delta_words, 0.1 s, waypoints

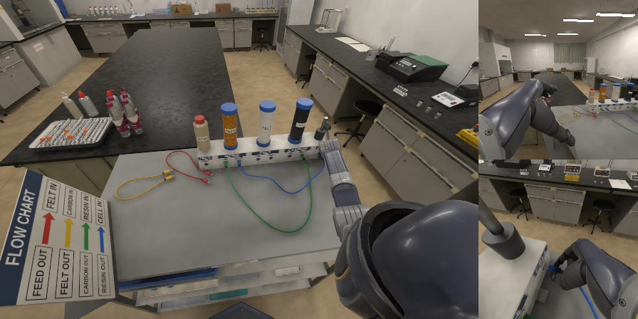R 414 648 644, -17 83 53, 98 14 11, 3, tips 16 34 124, 16 58 126, 7 45 62, -10 43 55, -22 42 51. L -495 241 -37, 52 61 60, 33 50 -80, 96, tips 15 12 123, 21 -106 124, 4 -106 125, -13 -107 122, -28 -104 102. Base. Head -22 46. Camera 693, 0 72 69, 100 0 0

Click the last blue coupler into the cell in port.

R up 1 away 2 close 3t503526489i505473487m500499501r500500501l501499500 L right 0 tipaway 0 B500501500 E496500
